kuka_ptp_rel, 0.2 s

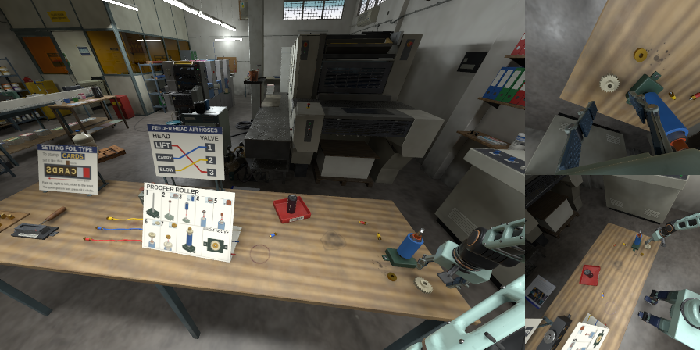R joints 66 36 18 110 -18 17 4, 389 -425 98, 27 -21 -94, 65 76 1, 72. Torso joints 435. Base. Camera 8 145 730, 82 9 -56, 11 -99 0

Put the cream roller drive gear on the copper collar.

PTP_REL {A1 -1.77, A2 2.89, A3 -2.25, A4 0.00, A5 -0.79, A6 -3.23, A7 0.75}
